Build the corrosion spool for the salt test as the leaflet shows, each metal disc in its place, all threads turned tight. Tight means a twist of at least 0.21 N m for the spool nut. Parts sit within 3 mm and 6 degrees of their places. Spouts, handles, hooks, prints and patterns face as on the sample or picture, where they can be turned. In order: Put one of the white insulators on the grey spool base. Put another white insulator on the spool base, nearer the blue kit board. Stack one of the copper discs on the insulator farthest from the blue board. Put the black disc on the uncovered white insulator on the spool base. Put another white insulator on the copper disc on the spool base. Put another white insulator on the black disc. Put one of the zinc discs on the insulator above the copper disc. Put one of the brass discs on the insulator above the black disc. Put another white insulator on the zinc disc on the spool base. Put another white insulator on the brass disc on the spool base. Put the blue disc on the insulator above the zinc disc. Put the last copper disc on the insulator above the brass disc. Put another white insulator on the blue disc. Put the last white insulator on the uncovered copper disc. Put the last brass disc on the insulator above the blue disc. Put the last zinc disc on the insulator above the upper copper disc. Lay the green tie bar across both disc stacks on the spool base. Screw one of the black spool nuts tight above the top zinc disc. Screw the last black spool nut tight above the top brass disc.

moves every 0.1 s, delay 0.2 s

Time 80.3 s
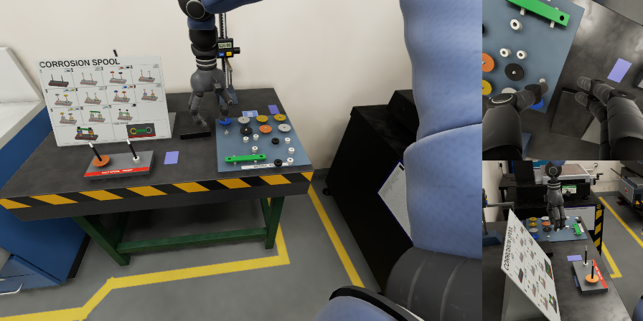C544 R483612417499600500409499458051t500462677i515536678m485536678e580491376

R547515518500496499500e538526503
R544517516501497499500e534528504
R534518513501497499500
R521514508
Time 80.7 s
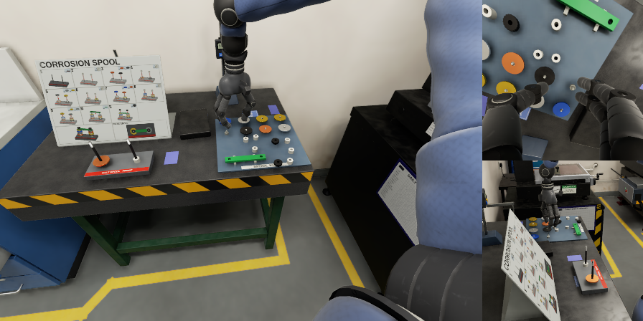C544 R502619425499600500412499452051t500462677i515536678m485536678e596499377

R509508502
hold
R500498499500500500500
hold
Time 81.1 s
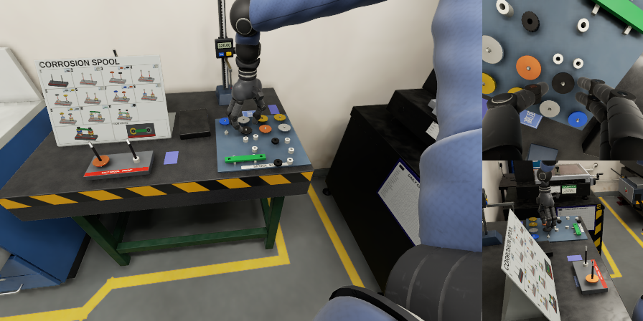C544 R508623427500600500413500451051t500462677i515536678m485536678e599502377

hold
R499507499
R499514500
R500517500
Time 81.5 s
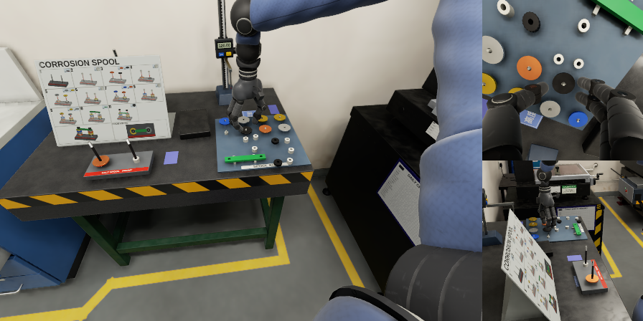C544 R508624428499600500413499450051t500462677i515536678m485536678e599503377

R500513499
hold
R499500498
Rt500504500i500496500m500496500
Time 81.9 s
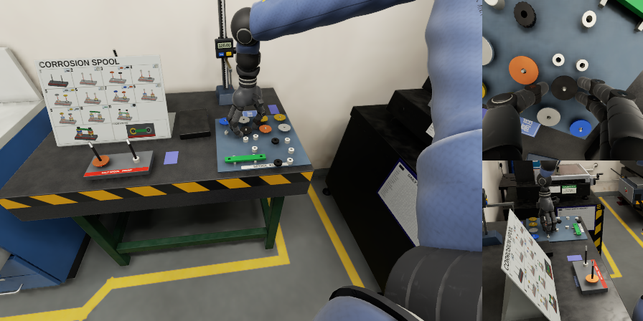C544 R508630428499600500413499450051t500462676i515536678m485536678e599506378

Rt500505500i500495500m500495500
hold
Rt500505500i500495500m500495500
Rt500505500i500495500m500495500
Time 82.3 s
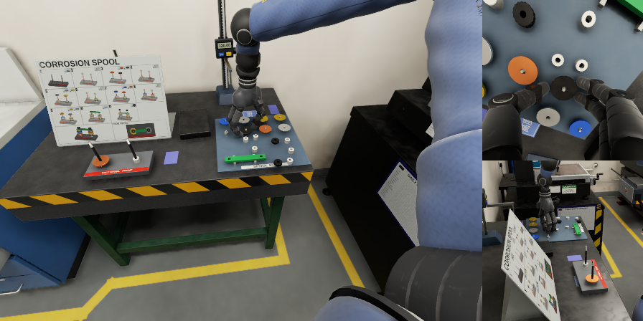C544 R508630428500600500413500451045t500465677i515533678m485532678e599506379

Rt500505500i500499500m500501500
Rt500503499i500498499m500498499
R500500499t500507498i500495499m500496499
Rt500510497i500492498m500492498
Rm500492498
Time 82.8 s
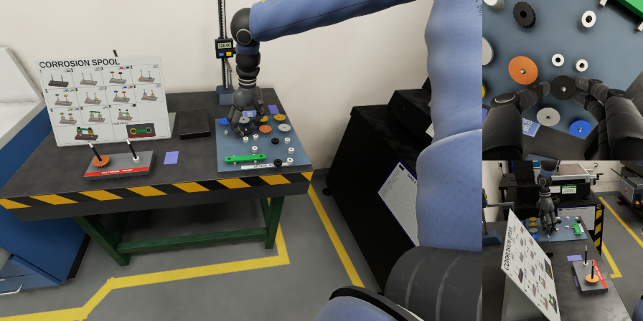C544 R508630428500600500413500451043t500466677i515532678m485531678e599506379

Ri500491498m500492498
Rt500509498
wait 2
R499490499e498495499
R497481498
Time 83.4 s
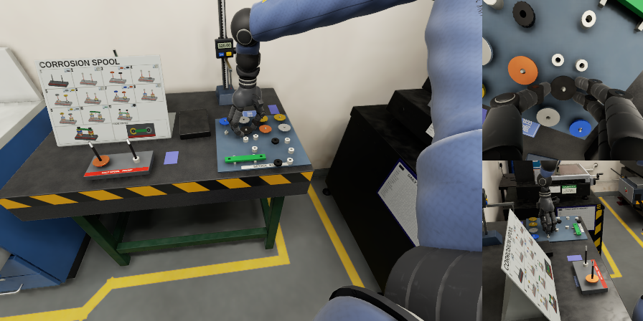C544 R508630428499600500413499451041t500468676i515531678m485530678e599506379

R484473493500501500500
R470473486500503500500
R458475482500505500500e471488503
R453479479500505499500e466488504
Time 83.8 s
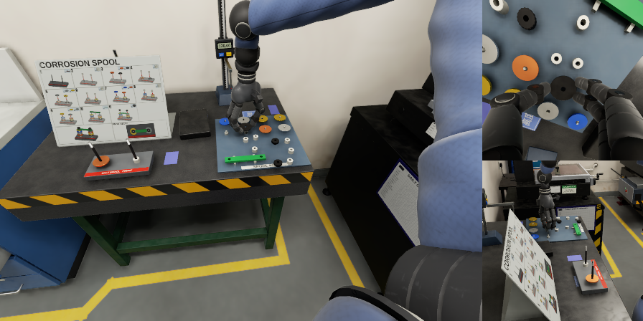C544 R504623426499600500413499451040t500467676i515531678m485530678e595502378

R451481478500505500500e464490505
R451481478500506500500e464492505
R451481479500506500500e463493504
R451482479500505500500e462494503
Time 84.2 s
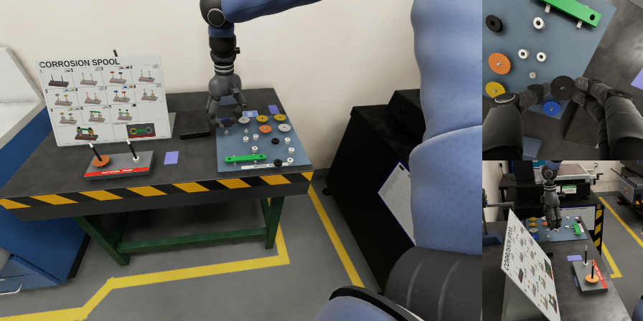C544 R485615418500600500409500458040t500467676i515531678m485530678e581496379

R450481479500505501500e462494501
R450481478500506501500e461494500
R451481478500506500500e460494499
R451481478500505500500e459494499
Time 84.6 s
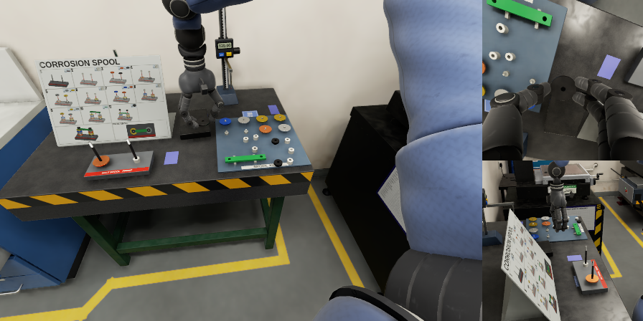C544 R465607409500600500406500466040t500467676i515531678m485530678e564492379

R450482478500505501500e458492496
R450482478500505501500e455482488
R450485478500506500500e454484486
R450487478500506500500e455493490
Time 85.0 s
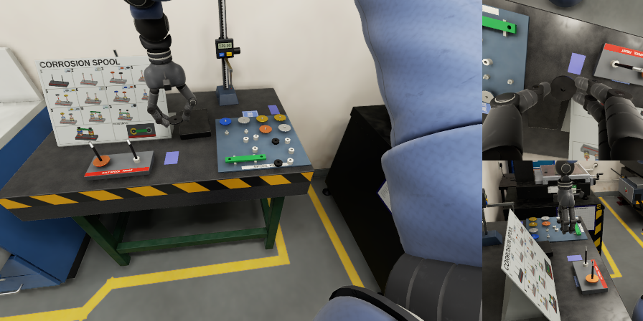C544 R444600400500600500404500474040t500467676i515531678m485530678e547487375

R451497479500505501500e457504495
R456504481500505501500e461509497
R466508484e468511499
R476506489500502500500
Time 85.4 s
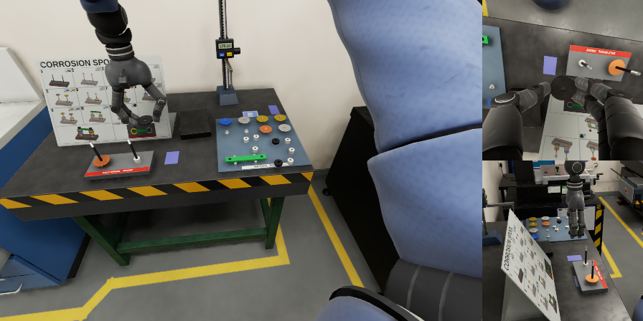C544 R424597392500600500402500481040t500467676i515531678m485530678e528485372

R488502494
R496500497500501501500
hold
hold
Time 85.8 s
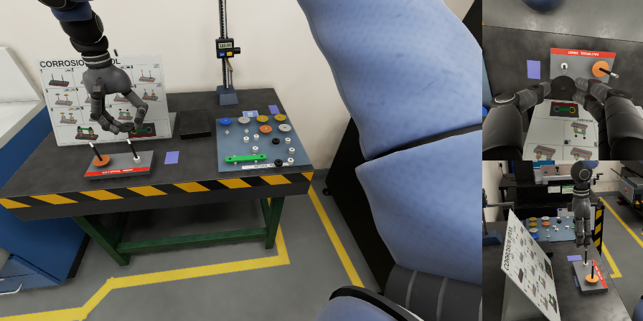C544 R416599388500600500401500484040t500467676i515531678m485530678e523487371

R500501489
R502504481
R502507482
R501509489
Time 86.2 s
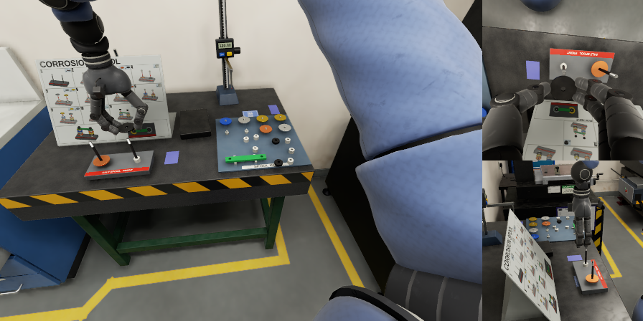C544 R416600385499600500401499485040t500467676i515531678m485530678e524487372

R500510495
R500509499
R500508500
R500511499e497506503
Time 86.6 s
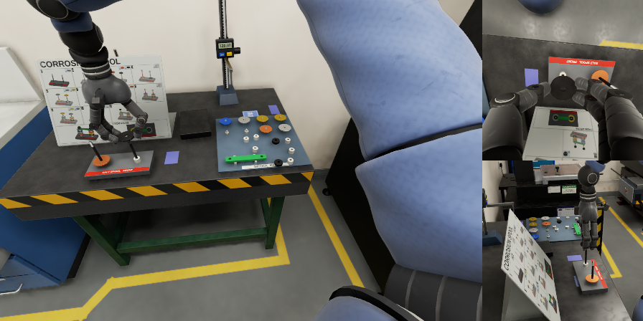C544 R417604382499600500401499485040t500467676i515531678m485530678e524490373

R500520498e496511505
R499530498e495518509
R499536499e494524511
R500534499e495523510
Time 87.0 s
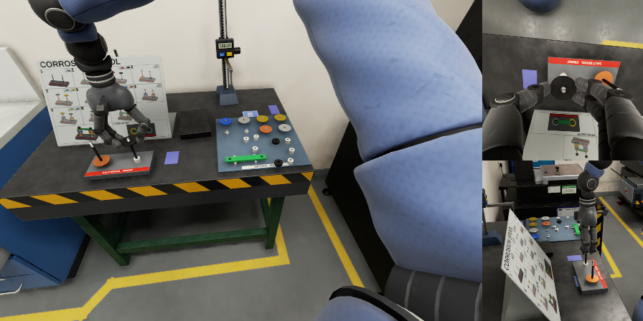C544 R417611382499600500401499485040t500467676i515531678m485530678e522494375

R500526498e496518508
R500516498t500507498i500494499m500494499
R500507498t500502500i500498500m500498500
Rt500499500i500501500m500501500
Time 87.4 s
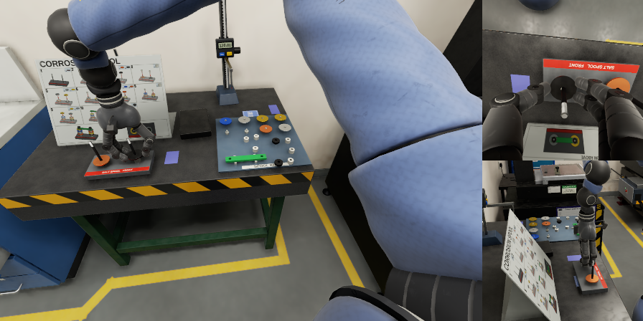C544 R417625382499600500401499485041t500467676i515531678m485530678e521501378

Rt500498500i500502500m500502500
Rt500497500i500503500m500503500
hold
Rt500499500
Rm500502500
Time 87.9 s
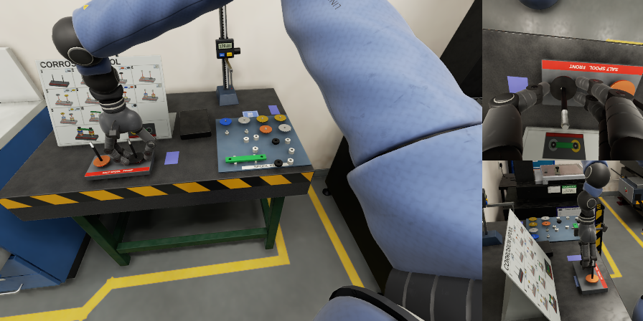C544 R417626382499600500401499485047t500464677i515534678m485534678e521501378

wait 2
R499482499t500508500i500491500m500491500
R499465499t500512500i500488500m500488500
R499450499t500508500i500493500m500492500e506474488
R501446499t500504499i500497499m500497499e506470485
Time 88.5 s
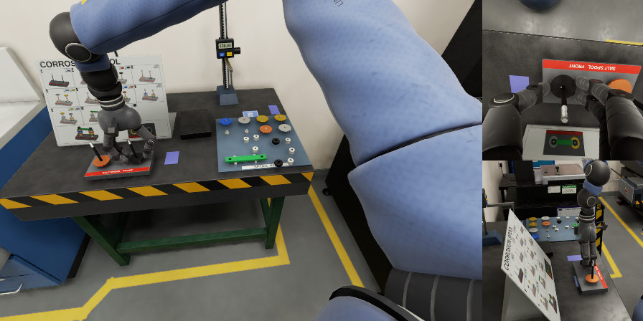C544 R417619382499600500401499485036t500470677i515528678m485529678e522498377

R508445501t500503500i500497500m500497500e512470486
R518453502500501500500t500503499i500497499e520476491
R534473505500503500500t500506499i500495499m500495499e534487499
R549493507500504499500t500501500i500498500m500498500e544497506
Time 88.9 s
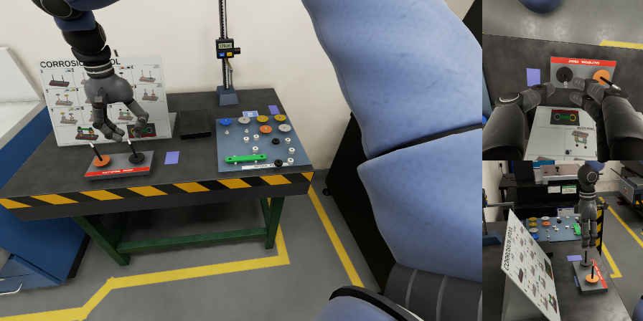C544 R421598383499600500401499485026t500476676i515524678m485524678e529485372

R556505509500504499500t500502500i500498500m500498500e550505510
R555509509499504499500t500498501i500502501m500501501e550507510
R554512508499504499500i500501501e550509508
R553513507500504499500e549509506
